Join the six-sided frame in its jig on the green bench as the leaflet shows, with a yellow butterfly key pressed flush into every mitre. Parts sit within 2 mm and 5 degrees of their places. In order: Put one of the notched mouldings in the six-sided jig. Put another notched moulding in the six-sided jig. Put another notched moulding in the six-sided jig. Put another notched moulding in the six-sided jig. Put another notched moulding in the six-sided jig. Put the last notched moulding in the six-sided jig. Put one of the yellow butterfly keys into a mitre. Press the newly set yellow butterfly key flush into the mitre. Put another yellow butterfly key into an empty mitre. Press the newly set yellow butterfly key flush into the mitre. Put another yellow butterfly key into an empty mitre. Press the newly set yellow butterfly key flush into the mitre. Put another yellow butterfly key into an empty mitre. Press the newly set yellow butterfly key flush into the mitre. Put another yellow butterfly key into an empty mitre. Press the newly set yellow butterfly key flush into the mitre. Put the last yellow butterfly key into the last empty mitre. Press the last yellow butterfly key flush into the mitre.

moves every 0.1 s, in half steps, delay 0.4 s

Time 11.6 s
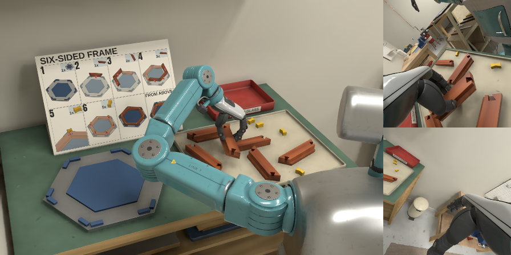C534 R690646509500600500497500600096t515488623i521606624m504606625e735651466 L534702539497600500401497488023t515472624i520434625m503434625e484678483

L414502434497512503500
L413500436498514502500
L413500436500514502500
L415502437500512502500
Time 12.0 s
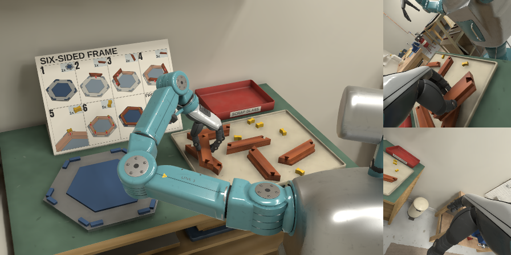C534 R690646509500600500497500600096t515488623i521606624m504606625e735651466 L516702526496600501400496497023t515472624i520434625m503434626e476679468

L419504440500510502500
L427508448498510502500
L442512457498508502500
L458512468500506502500t500476492m501510496
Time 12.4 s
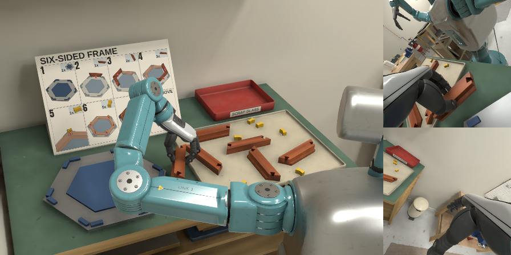C534 R690646509500600500497500600096t515488623i521606624m504606625e735651466 L498702512494600501400494506023t515472624i520434625m503434626e473679454

L472510480500504502500
L484506488
hold
hold
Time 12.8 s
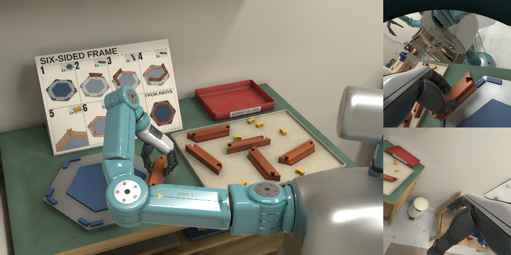C534 R690646509500600500497500600096t515488623i521606624m504606625e735651466 L484704501494600501401494512023t515472624i520434625m504434626e472678444

hold
hold
hold
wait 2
L500508500502500500500
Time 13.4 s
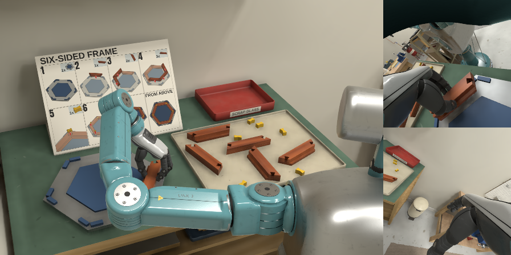C534 R690646509500600500497500600096t515488623i521606624m504606625e735651466 L481705499493600501401493514023t514473624i520435625m504434626e472678442

L498516500502498498500
L494518499
L490516500
L491514502
L496512501
L502508500
